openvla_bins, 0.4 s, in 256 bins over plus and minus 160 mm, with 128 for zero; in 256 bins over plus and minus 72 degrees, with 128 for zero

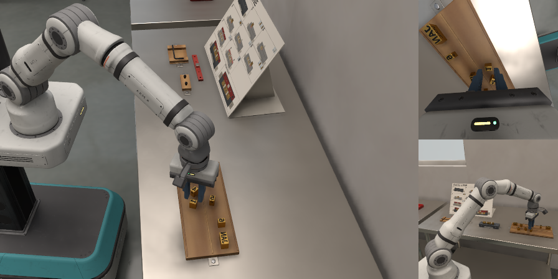R -39 142 1143, -3 72 69, -96 -21 18, 26. Base. Camera 955, 3 -72 -70

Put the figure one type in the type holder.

127 136 135 128 128 128 60 128 128 128
